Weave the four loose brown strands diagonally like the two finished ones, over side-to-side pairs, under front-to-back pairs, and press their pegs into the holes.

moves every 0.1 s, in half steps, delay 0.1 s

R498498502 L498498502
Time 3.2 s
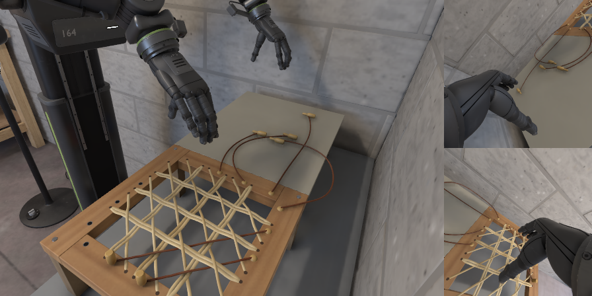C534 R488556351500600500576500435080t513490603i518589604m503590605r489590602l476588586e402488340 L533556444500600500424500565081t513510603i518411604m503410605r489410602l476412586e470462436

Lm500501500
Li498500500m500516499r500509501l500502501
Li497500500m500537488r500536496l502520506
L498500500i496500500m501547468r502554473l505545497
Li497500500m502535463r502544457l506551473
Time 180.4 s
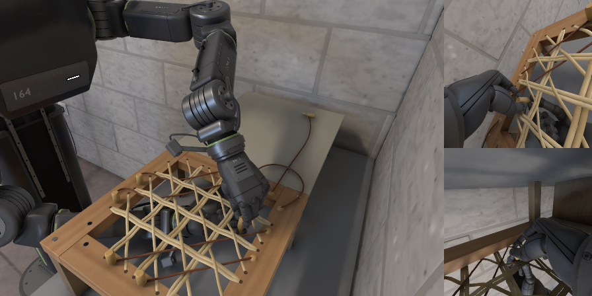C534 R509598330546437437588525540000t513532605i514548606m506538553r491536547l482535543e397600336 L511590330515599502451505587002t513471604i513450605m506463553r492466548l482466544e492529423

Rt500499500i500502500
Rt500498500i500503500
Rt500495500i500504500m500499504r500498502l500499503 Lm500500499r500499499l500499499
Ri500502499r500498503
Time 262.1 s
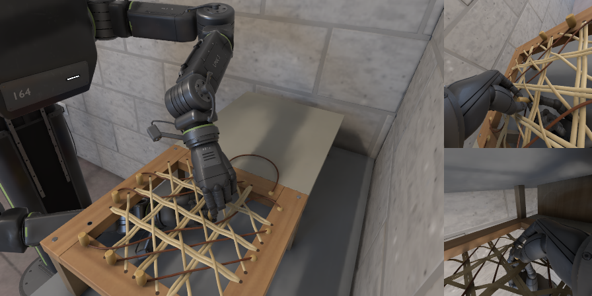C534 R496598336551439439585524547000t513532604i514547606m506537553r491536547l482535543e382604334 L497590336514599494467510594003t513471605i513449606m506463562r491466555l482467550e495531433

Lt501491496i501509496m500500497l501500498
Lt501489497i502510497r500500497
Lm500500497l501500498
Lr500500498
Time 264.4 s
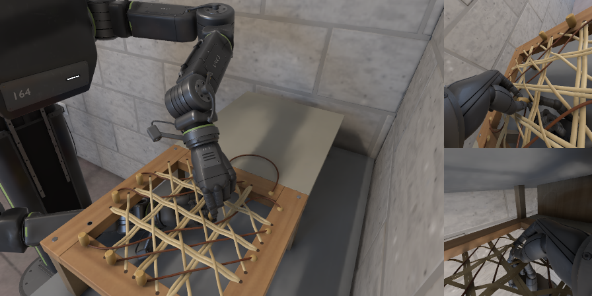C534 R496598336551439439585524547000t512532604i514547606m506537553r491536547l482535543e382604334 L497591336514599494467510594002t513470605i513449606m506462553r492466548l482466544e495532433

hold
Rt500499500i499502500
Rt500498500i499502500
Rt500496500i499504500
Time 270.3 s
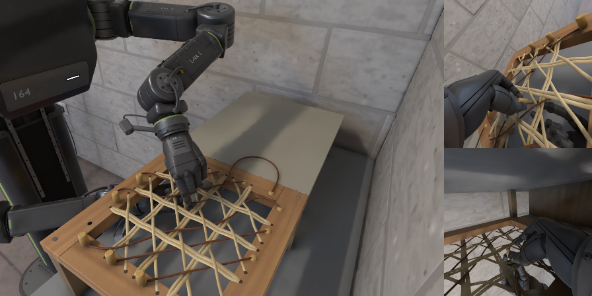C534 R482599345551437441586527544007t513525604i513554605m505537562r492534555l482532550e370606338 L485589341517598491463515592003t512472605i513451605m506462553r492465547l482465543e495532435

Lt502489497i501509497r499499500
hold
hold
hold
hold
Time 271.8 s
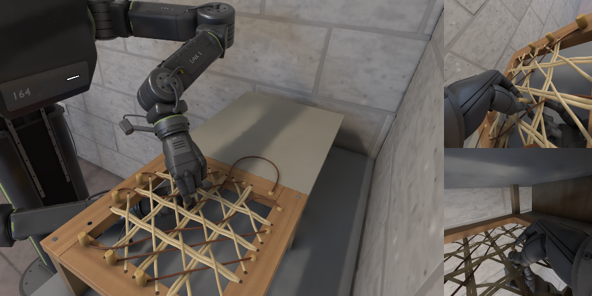C534 R484597342547435440587523544007t513525604i513554605m505537562r492534555l482532550e373606336 L485589341517598491463515592003t512472605i513451605m506462553r491464547l482465543e495532435

hold
Lt502489496i501508497
R500498502
hold
hold
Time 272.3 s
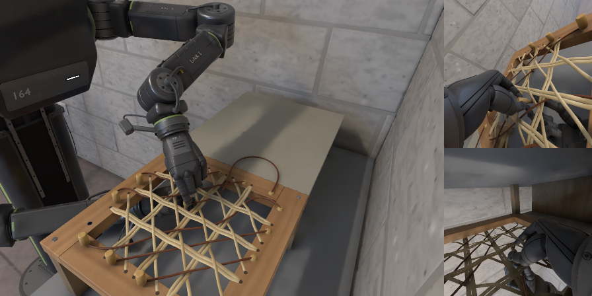C534 R484597342547435440587523544007t513525604i513554605m505537562r492534555l482532550e373606336 L485589341517598491463515592002t513471605i513450605m506462553r491464547l482465543e495532435

hold
hold
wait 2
Li501510497
hold
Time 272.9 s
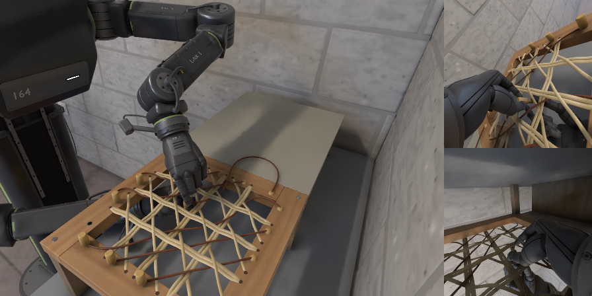C534 R484597342547435440587523544007t513525604i513554605m505537562r492534555l482532550e373606337 L485589341517598491463515592002t513471604i513450606m506462553r491464547l482465543e495532435

hold
hold
hold
hold
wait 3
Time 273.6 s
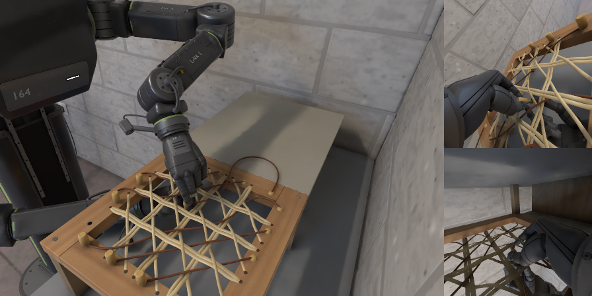C534 R484597342547435440587523544007t513525604i513554605m505537562r492534555l482532550e373606337 L485589341517598491463515592002t513470604i513450606m506462553r491464547l482465543e495532435

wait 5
Lt501491497i502511496
hold
hold
hold
hold
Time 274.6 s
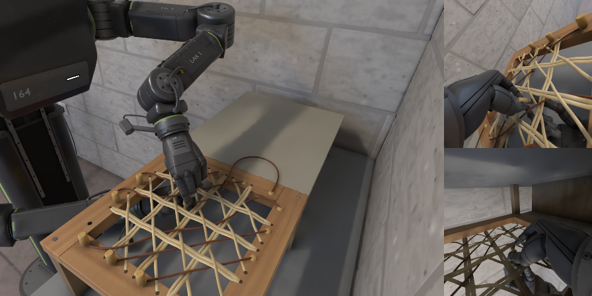C534 R484597342547435440587523544007t513525604i513554605m505537562r492534555l482532550e373606337 L485589341517598491463515592002t513471604i513450605m506462553r491464547l482465543e495532435

hold
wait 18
R498498498
R497498494t500502500i500498500
Rt500504500i501496500
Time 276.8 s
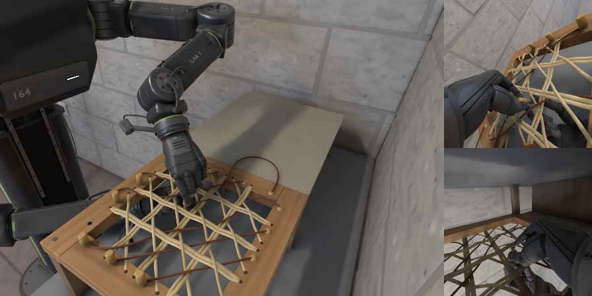C534 R484597342547435440587523544007t513525604i513554605m505537562r492534555l482532550e373606337 L485589341517598491463515592002t513471604i513451605m506462553r491464547l482465543e495532435

Rt500504500
Rt499504500i500496500
Rt500504500i500496500
Rt500504500i500496500 Lt500490498
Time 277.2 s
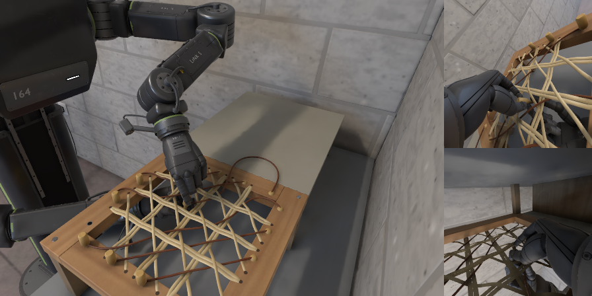C534 R484597342547435440587523544001t513529604i514550605m505537562r492534555l482532550e373606336 L485589341517598491463515592002t513471604i513451605m506462553r491464547l482465543e495532435

Rt500504500i500495500
Rt500503499i500497499
Rt501507497i502492497m500500498r500500498l500501499
Rt501508496i502492496m500500497l501500498
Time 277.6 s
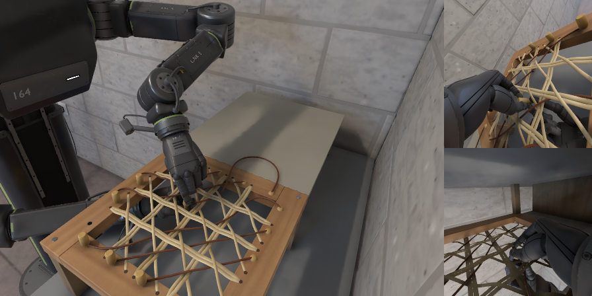C534 R484597342547435440587523544000t513531605i513547606m505537562r492534555l482532550e373606336 L485589341517598491463515592003t513472605i513451605m506462553r491464547l482465543e495532435

Rt501510497i502491497r500500497l501501498
Ri501491497m500500497l501501498
Rr500500498l501500498
Rm500500497r500500498l500500498
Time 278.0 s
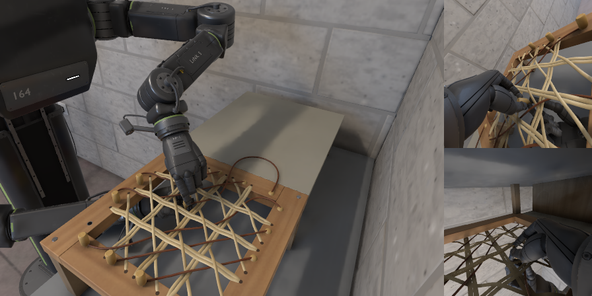C534 R484597342547435440587523544000t513532604i514547606m505537559r492534553l482533547e373606336 L485589341517598491463515592003t512472605i513451605m506462553r491464547l482465543e495532435

hold
Rm500500498r500500498l500500498
Rm500500498r500500498
Li501509497
Rm500500498r500501498l500501499 Lt502489496
hold
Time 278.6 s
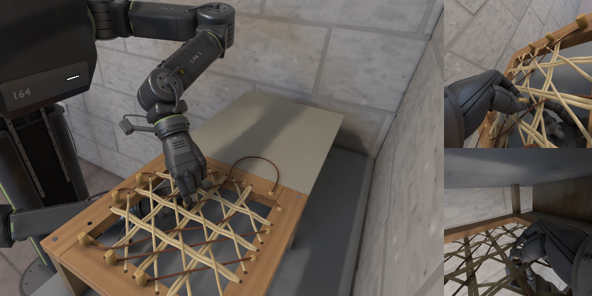C534 R484597342547435440587523544000t513532604i514547606m505537555r492534549l482533544e373606336 L485589341517598491463515592003t512472605i513451605m506462553r491464547l482465543e495532435

hold
hold
hold
Rm500501499r500501499l500501499
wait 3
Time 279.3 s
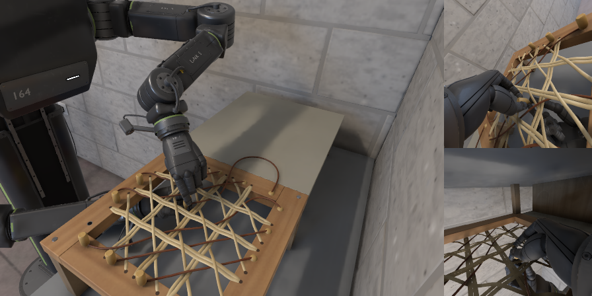C534 R484597342547435440587523544000t513532604i514547606m505538553r492535547l482535543e373606336 L485589341517598491463515592002t513471605i513451605m506462553r491464547l482465543e495532435

hold
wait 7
Lt500493498i501506498
Rt502508497r499501500 Lt500498500i500501500
Lt500501500i500499500
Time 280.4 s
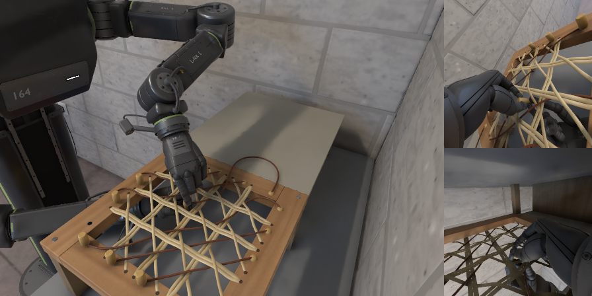C534 R484597342547435440587523544000t513533604i514547606m505538553r492536547l482535543e373606336 L485589341517598491463515592003t513472605i513450605m506462553r491464547l482465543e495532435

Lt500501500i500499500
Lt501502500i500498500
hold
Lt500501500
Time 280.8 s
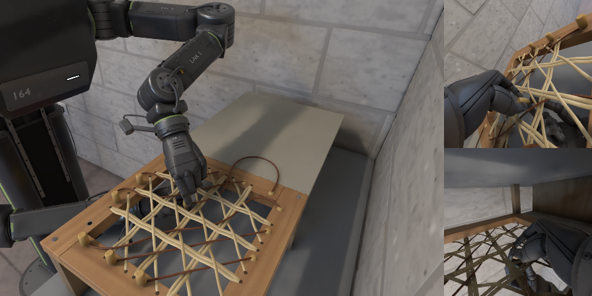C534 R484597342547435440587523544000t514532604i514547606m505538553r491536547l482535543e373606336 L485589341517598491463515592006t513474605i513448606m506462553r491464547l482465543e495532435

Lm500500502r500501502l500500501
R498502500500500502500 L498496502t499502500i499498500m500501505r500502505l500502504
R496514501502500512500 L499484504i500498500m500501504r500500504l500501503
R496526501506500519500 L494474499m499501506r500500502l501502505
R491528498506498521500 L480476479503502504500r500500502
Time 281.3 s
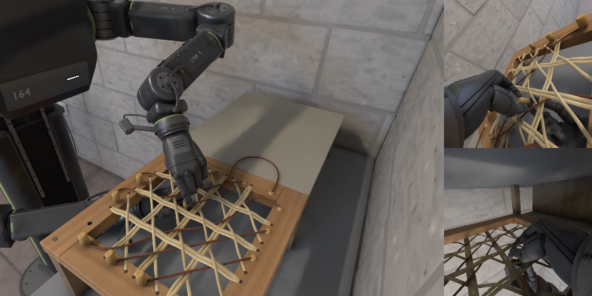C534 R484598341548436440587524544000t514532604i514547606m505538553r491536547l482535543e372606336 L485589341517598491463515592008t513475605i513446606m506463557r491466551l481466546e495531436

R486522488503498518500 L463484456505504505500m500500504l501501503
R474512470500496512500 L455492441507504507500m500500502
R463506456499496506500 L455496441505504507500m500500502r500500502l500500501
R456500447497494505500 L466498459
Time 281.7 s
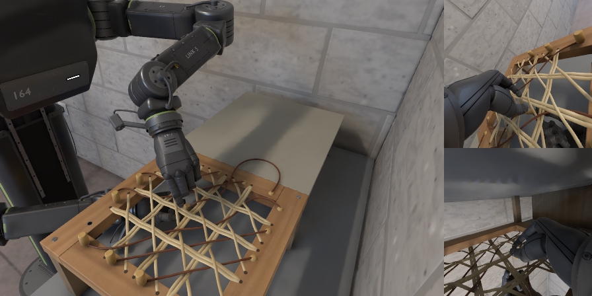C534 R482602340555443439583533545000t514532604i514547606m505538553r491536547l482535543e368606337 L481586336515599493464512592009t513476605i513445606m505464561r491466553l482468549e494530429

R458496451 Lr500500502
R469490463497496496500
R482484481496498489500 L498498500500500500500
R492478491495498483500
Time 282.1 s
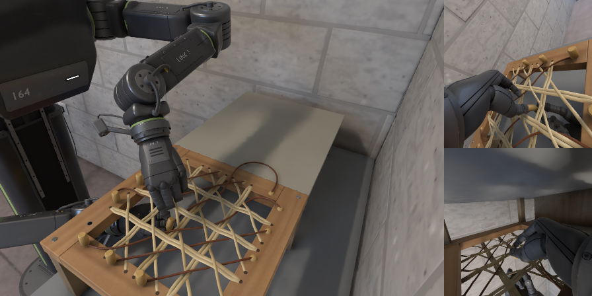C534 R476602332558444441581535547000t514532604i514547606m505538553r491536547l482535543e361603329 L477586331513599495464510593009t513476605i513445606m505464562r491466555l482467550e493530424

R498478498497500482500
R500482500
Rt499508497i501490496
hold
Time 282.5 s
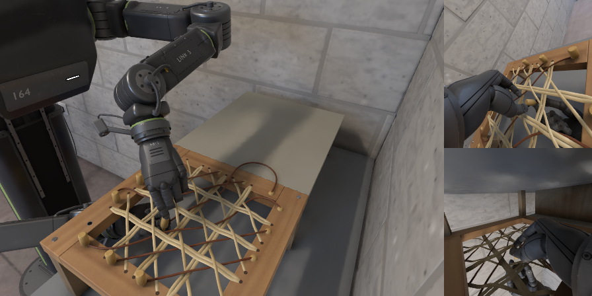C534 R475599330553438443584528547000t514532604i514547606m505538553r491536547l482535543e362602326 L477586331513599495464509593009t513476605i513445606m505464562r491466555l482467550e493530423

hold
hold
hold
hold
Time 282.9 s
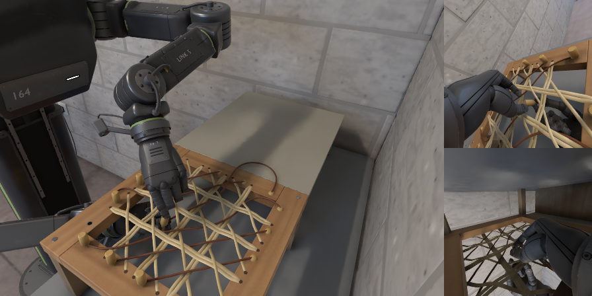C534 R475598331553437443584528547000t512532604i514546605m505538553r491536547l482535543e362602326 L477585331513599495464509593009t513476605i513445606m505464562r491466555l482467550e493530423

hold
L499498504
Rt502509498 Le500490502
hold
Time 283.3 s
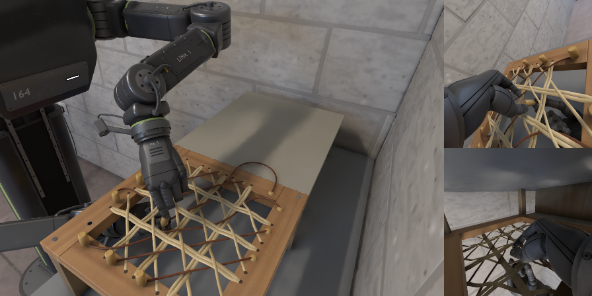C534 R475598331553437443584528547000t512532604i514546605m505538553r491536547l482535543e362602326 L477585331513599495464509593009t513476605i513445606m505464562r491466555l482467550e493530423

hold
hold
hold
hold
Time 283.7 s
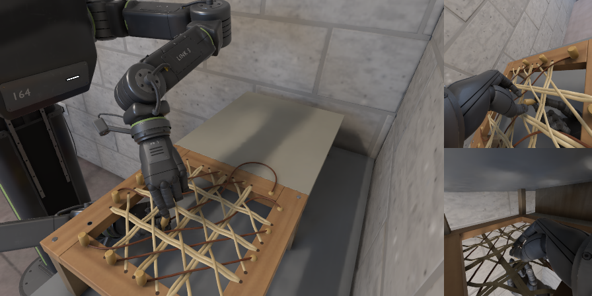C534 R475598331553437443584528547000t513531605i514546605m505538553r491536547l482535543e362603326 L477585331513599495464509593009t513476605i513445606m505464562r491466555l482467550e493528424

hold
hold
hold
hold
hold
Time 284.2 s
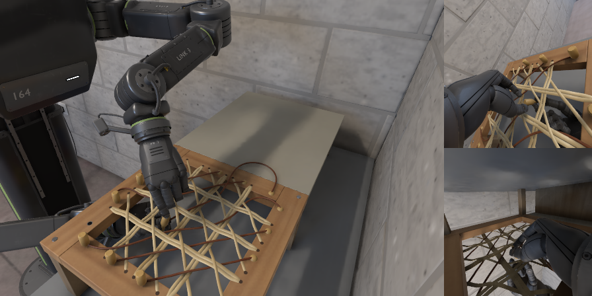C534 R475598331553437443584528547000t513531605i514546605m505538553r491536547l482535543e362603326 L477585331513599495464509593009t513476605i513445606m505464562r491466555l482467550e493528424

hold
hold
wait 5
L500510500
L500522498498498498500
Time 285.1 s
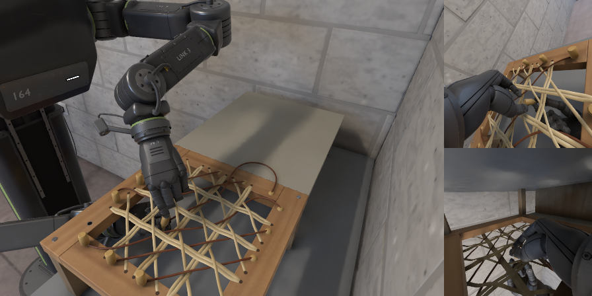C534 R475598331553437443584528547000t513531605i514546605m505538553r491536547l482535543e362603326 L477585331513599495464509593009t513476605i513445606m505464562r491466555l482467550e493528424

L500528498
Rt501510496i502492497 L498526498
L498516500498500500500
hold
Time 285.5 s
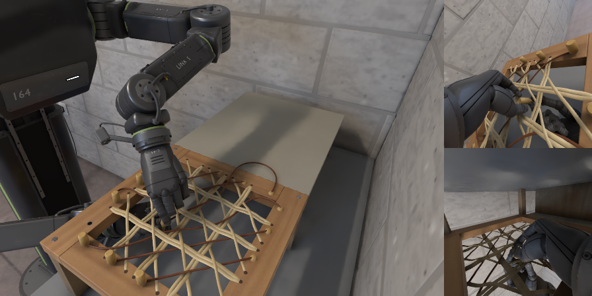C534 R475598331553437443584528547000t513532605i514546605m505538553r491536547l482535543e362603326 L477590331513599494464510593009t513476605i513445606m505464562r491466555l482467550e493531423

hold
Lt500495500i500504500
L498500500t500493500i500506500
Lt500493500i500506500
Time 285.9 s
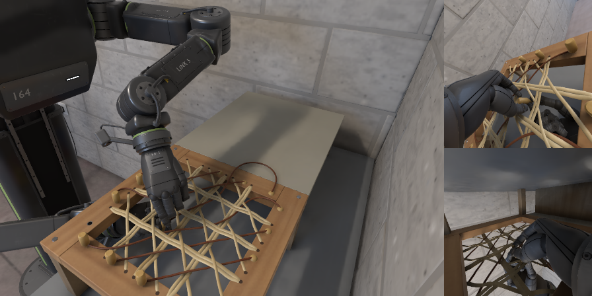C534 R475598331553437443584528547000t513533604i515547605m505538553r491536547l482535543e362603326 L477590330513599494464511593006t513474605i513447606m505464562r491466555l482467550e493532423

Lt500493499i501507499
Lt500494498i501506498m500500499
Lt501490496i502510496m500500498r500500498l501499498
Lt501489496i501510496m500500497
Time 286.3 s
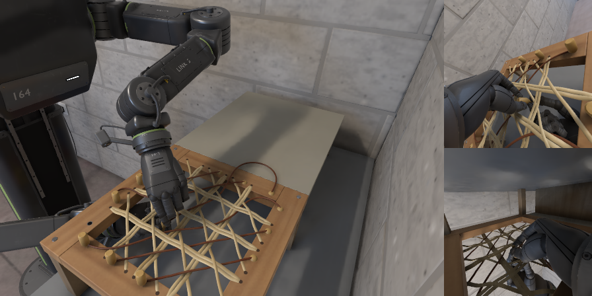C534 R475598331553437443584528547000t513533604i515547605m505538553r491536547l482535543e362603326 L477590330513599494464511593002t512471605i513450606m505464562r491466555l482467550e492532423

Lr500500498
Lm500500497r500500498l500500498
Lr500500498
hold
Lm500500497r500500498l500500498
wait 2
